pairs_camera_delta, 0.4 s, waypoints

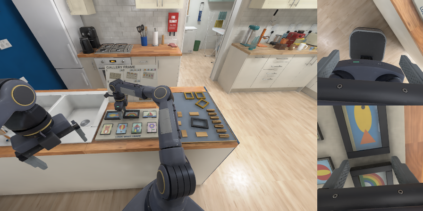R -259 55 830, -4 78 63, 4 -63 78, 76. L -307 148 377, 0 74 67, 64 -51 57, 110. Base. Head -50 42. Camera 644, 0 -74 -67

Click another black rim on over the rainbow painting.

R: position x=+0 y=+1 z=+1 rotation rx=+0.4 ry=+0.3 rz=-0.3 grip=+14 | L: position x=+0 y=+0 z=+0 rotation rx=+0.1 ry=+0.0 rz=+0.0 | base forward=+0 left=+0 turn_left=+0.0 | head pan=+0.1 tilt=+0.0
